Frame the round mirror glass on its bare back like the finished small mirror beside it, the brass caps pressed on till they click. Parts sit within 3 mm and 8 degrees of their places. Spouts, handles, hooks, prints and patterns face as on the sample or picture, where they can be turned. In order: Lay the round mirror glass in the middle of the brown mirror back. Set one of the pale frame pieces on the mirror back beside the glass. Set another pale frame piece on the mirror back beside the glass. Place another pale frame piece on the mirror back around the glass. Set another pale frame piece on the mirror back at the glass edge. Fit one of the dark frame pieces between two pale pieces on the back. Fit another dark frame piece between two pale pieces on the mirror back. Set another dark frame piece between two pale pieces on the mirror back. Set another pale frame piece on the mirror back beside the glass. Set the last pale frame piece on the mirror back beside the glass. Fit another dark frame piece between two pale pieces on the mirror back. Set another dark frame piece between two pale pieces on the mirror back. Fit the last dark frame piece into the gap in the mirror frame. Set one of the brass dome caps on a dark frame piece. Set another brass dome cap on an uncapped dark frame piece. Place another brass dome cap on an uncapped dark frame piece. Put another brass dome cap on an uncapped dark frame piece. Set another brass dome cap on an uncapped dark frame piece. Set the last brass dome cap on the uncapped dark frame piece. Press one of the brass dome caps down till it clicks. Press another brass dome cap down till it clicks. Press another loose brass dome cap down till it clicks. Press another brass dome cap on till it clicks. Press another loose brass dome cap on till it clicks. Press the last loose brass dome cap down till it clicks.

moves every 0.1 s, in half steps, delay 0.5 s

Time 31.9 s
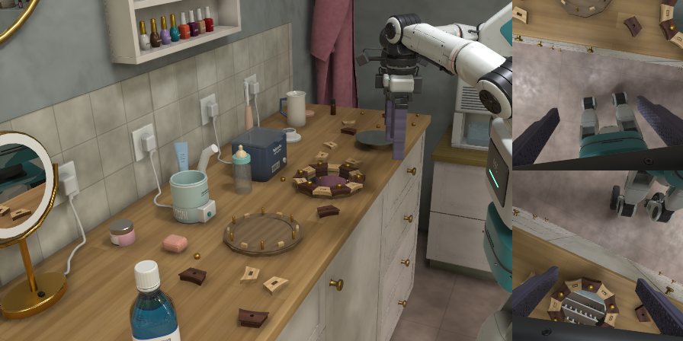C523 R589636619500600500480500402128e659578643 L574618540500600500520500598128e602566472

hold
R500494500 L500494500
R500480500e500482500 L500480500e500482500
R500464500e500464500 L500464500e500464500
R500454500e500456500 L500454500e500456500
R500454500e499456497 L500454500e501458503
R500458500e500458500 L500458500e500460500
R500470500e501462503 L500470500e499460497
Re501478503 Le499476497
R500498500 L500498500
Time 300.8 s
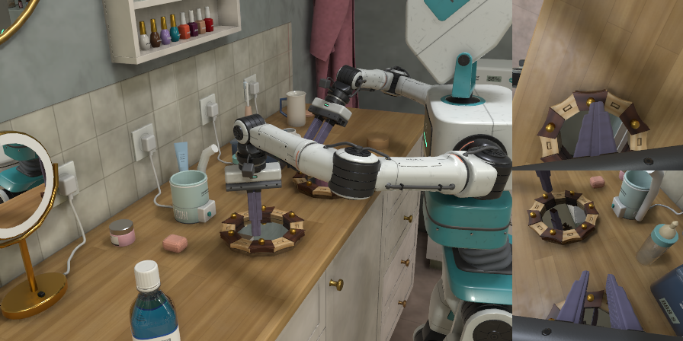C523 R526651616446577465446500584029e610619695 L487667539500600500400500495000e536605486

L497530501
L498534499
L498544499
L500552500
L501552498
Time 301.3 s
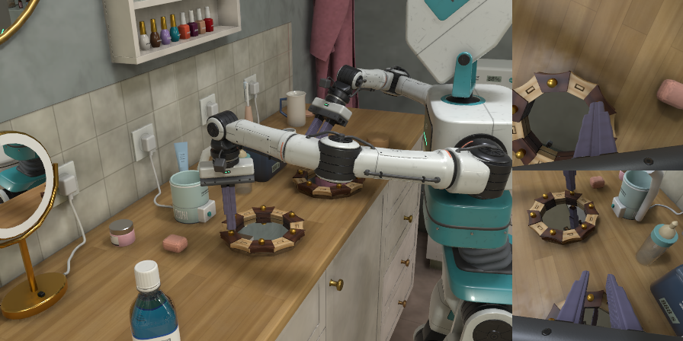C523 R526651616446577465446500584029e610619695 L474670547501600500400501495000e534607502

hold
hold
L501522498
L500494500
L500478507499504497500
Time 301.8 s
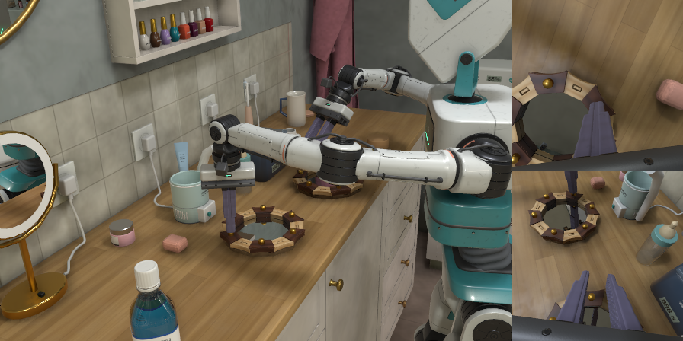C523 R527651616446576465446499584029e610619695 L474671547498600501400498494000e534609500

L501468513500510500500
L504476512500522500500
L501492513500532500500
L500500514499536502500
L499500516499536502500
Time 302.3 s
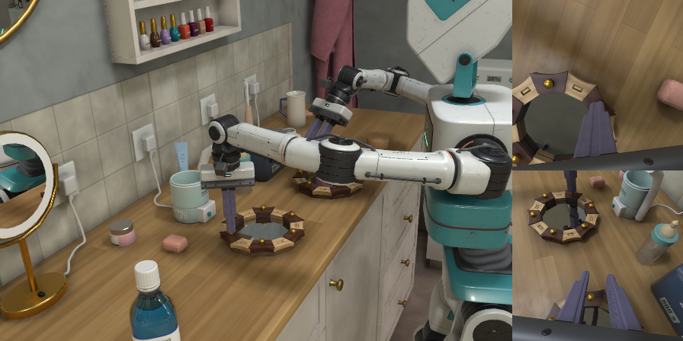C523 R526651616446577465446500584029e610619695 L474671547500600500400500495000e534608501

L500500519500536500500
L502502520498536499500
L502502520497536501500
L501500517499536502500
L501500517500536500500
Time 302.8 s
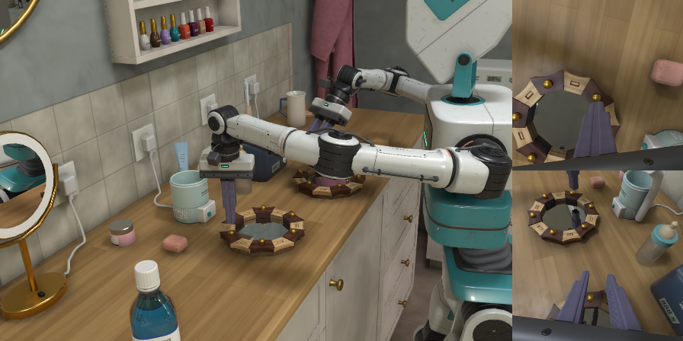C523 R526651616446577465446500584029e610619695 L474666551499600500401499517000e534606505

L500500519500536500500
L502500520499536502500
L502500520499536502500
L502500520500536500500
L502502520500536500500
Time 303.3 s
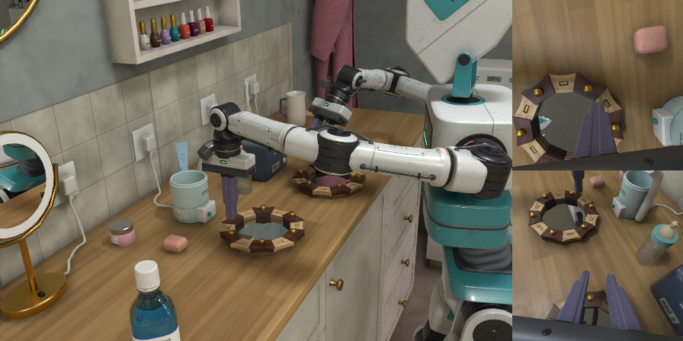C523 R526651616446577465446500584029e610619695 L475666556499600499413499550000e534607510

L500502519499536502500
L500500519499536502500
L502500520500536500500
L502500520500536500500
L501502517499536502500
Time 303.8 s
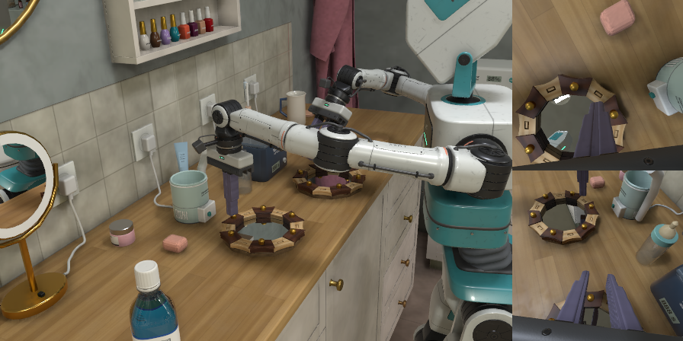C523 R526651616446577465446500584029e610619695 L475666561498600499435499576000e534607515

L500502514499534502500
L500510512500526500500
L500516512500518500500
L500522507
L501524503
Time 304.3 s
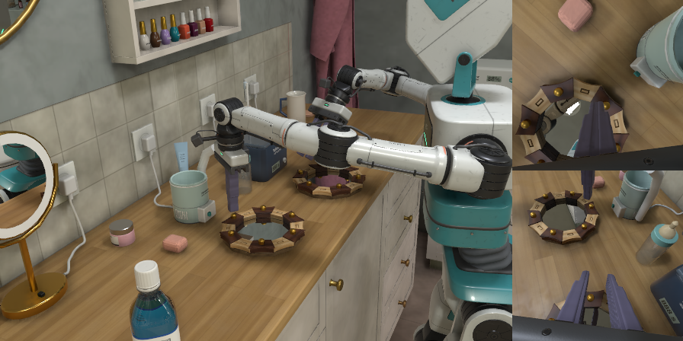C523 R526651616446577465446500584029e610619695 L475666566497600500465499594000e535607520

L500530500
L498534499
L498544499
L498552499
hold
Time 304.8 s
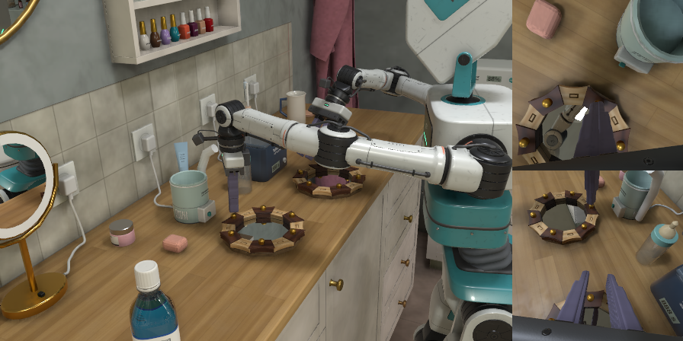C523 R526651616446577465446500584029e610619695 L475669570497600500486500599000e536609523

hold
hold
hold
L500534496
L500520496
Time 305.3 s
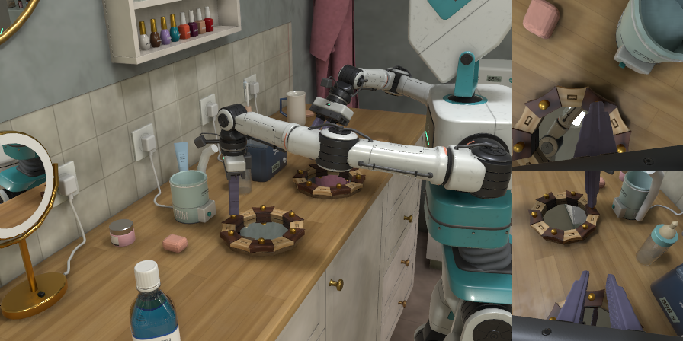C523 R527651616446576465446499584029e610619695 L475671570494600501486499599000e535610521

L499506497
L498494499
L498480499
L500470500
L502480501
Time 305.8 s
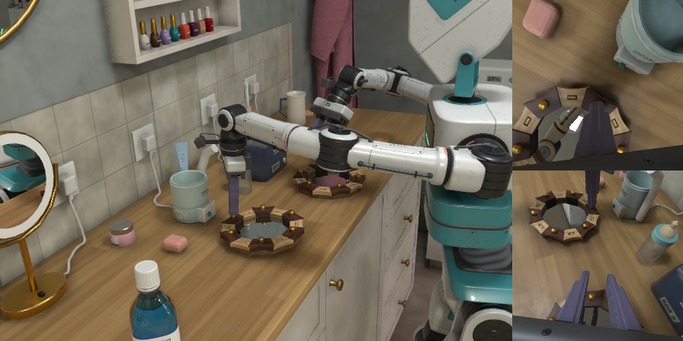C523 R527651616446576465446499584029e610619695 L475671570495600501486499599000e535610521

hold
hold
hold
L512486489500500500540
L528470475500500500540
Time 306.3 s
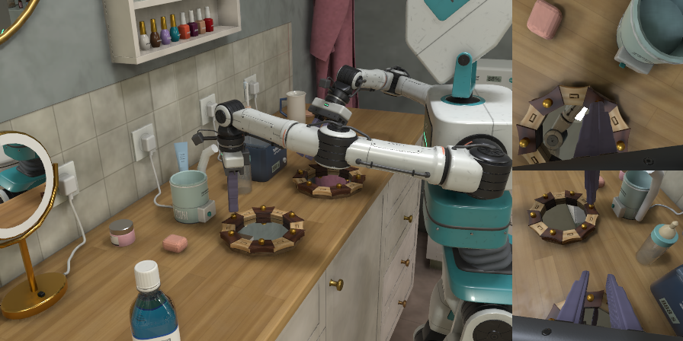C523 R526651616446577465446500584029e610619695 L475668570497600500486500599000e536608523

L543454458500500500540e494460413
L555444450500500500540e499456407
L561436444499500497540
L562434442499500497540
L561434444501500498524
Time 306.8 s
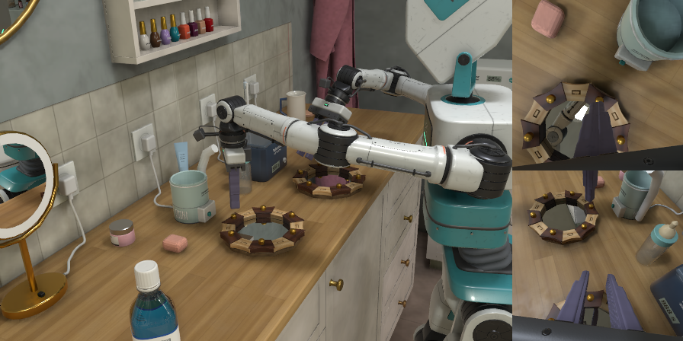C523 R526651616446577465446500584029e610619695 L478664567496600500486500599000e535606516

R500500500 L559438448
L547452459
L532468473
L515484488
hold
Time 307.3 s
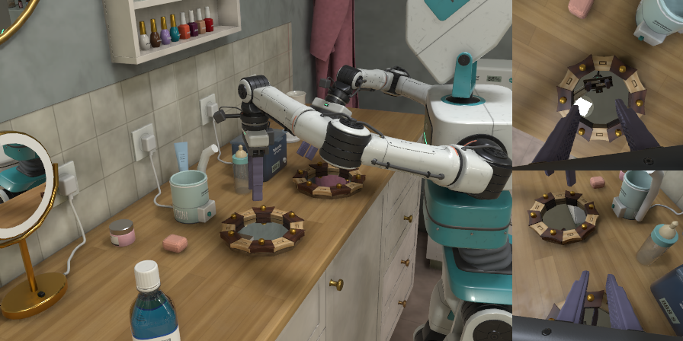C523 R526651616446577465445500584029e610619695 L494647553496600500486500599064e538595492

hold
L500500500
hold
hold
hold
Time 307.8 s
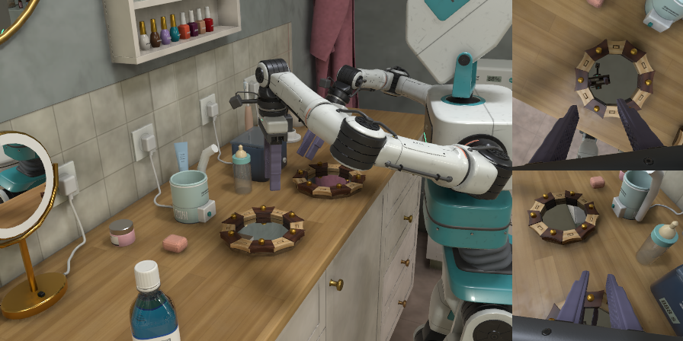C523 R526651616446577465446500584029e610619695 L501639546496600500486499599064e540592484

hold
hold
hold
hold
hold
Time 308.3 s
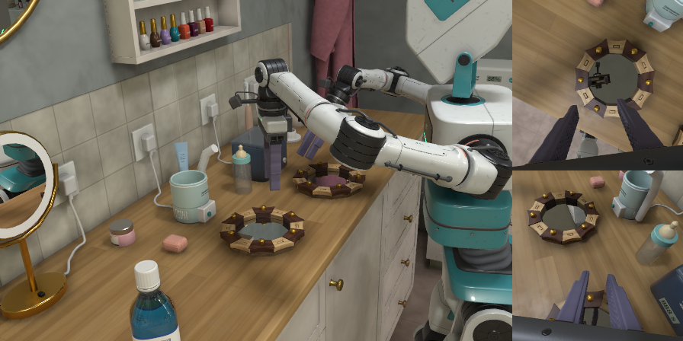C523 R526651616446577465446500584029e610619695 L501639546497600500486500599064e540592484

hold
hold
hold
hold
hold
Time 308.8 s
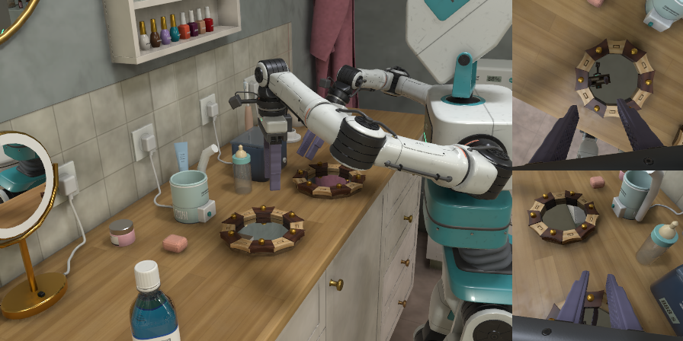C523 R526651616446577465446500584029e610619695 L501639546497600500486500599064e540592484

done
